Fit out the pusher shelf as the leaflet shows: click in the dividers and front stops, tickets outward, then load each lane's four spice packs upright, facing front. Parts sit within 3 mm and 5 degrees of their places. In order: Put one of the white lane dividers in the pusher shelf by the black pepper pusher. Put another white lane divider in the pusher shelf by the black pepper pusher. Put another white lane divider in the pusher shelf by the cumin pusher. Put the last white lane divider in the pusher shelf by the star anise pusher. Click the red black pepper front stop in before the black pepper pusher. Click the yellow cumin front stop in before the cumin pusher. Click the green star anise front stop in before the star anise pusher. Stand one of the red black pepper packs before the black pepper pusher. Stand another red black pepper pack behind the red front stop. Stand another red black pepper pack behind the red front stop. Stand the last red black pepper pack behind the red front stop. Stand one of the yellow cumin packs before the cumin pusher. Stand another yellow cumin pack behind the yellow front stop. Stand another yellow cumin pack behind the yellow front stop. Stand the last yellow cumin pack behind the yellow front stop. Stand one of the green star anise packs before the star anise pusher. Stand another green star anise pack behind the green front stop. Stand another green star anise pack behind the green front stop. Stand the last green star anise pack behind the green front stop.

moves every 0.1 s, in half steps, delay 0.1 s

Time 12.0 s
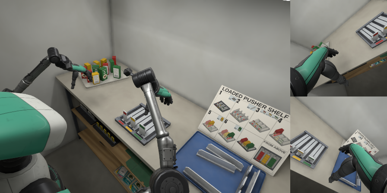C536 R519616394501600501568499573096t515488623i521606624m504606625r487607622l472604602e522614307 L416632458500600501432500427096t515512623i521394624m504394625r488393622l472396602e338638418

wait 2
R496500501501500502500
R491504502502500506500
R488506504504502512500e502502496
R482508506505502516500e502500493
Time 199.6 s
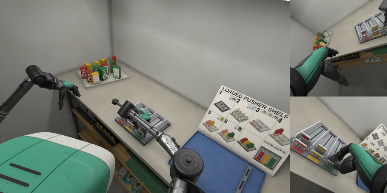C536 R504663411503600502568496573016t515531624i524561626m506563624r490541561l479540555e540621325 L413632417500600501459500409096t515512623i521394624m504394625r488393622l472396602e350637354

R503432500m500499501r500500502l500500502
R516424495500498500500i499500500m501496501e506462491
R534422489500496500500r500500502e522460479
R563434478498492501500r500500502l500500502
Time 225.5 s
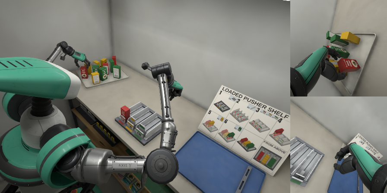C536 R535619413500600500570500572015t516532624i523561626m507562625r490540566l479539560e520612321 L382661564499594535400500496056t515489624i524417626m506418625r490459566l479461559e340642474

L500524500
L499518498
L499510498
L499506498
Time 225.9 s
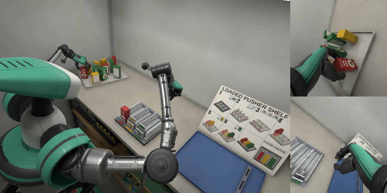C536 R535619413500600500570500572015t516532624i523561626m507562625r490540566l479539560e520613321 L382667564499594535400500496056t515489624i524417626m506418625r490459566l479461559e339643473

L500502500
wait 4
Lt500494500i500505500m500505500
hold
Li500505500m500505500
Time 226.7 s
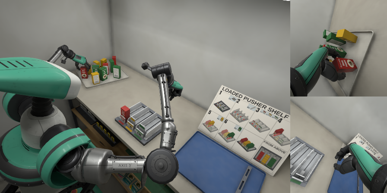C536 R535619413500600500570500572015t516532624i523561626m507562625r490540566l479539560e520613321 L382667564499594535400500496055t515488624i524418626m506418625r490459566l479461559e338644473

Lt500496500i500505500m500505500
Lt500496500i500506500m500505500
Lt500501500i500506500m500502500
Lt500493499i500504499m500503499
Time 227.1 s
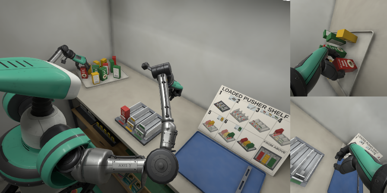C536 R535619413500600500570500572015t516532624i523561626m507562625r490540566l479539560e520613321 L382667564499594535400500496043t515483625i524425626m506425626r490459566l479461559e338644473

Lt502476495i499510498m500510497r500500497l500500498
Lt504460487i498517495m500517494
Lt504458485i498520495m500519493r500500497l501500497
Lt504458484i498523493m499522492r500500497
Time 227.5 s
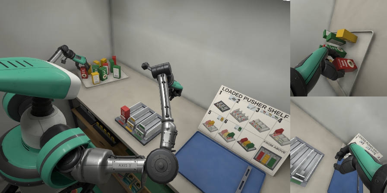C536 R535619413500600500570500572015t516532624i523561626m507562625r490540566l479539560e520613321 L382667564499594535400500496039t515480624i524426625m506426625r490459564l478461558e338644473

Lr500500497l501499498
Lr500500497l501499498
Li497522494r500500497l500500498
L500494500l500500498
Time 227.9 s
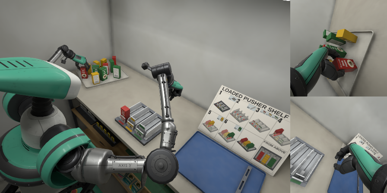C536 R535619413500600500570500572015t516532624i523561626m507562625r490540566l479539560e520613321 L382667564499594535400500496039t515480624i524427625m506426625r490459561l479460555e338644473

L500488500r500499497l500500498
L500470500
L500446500r500499498l500499498
L500428500
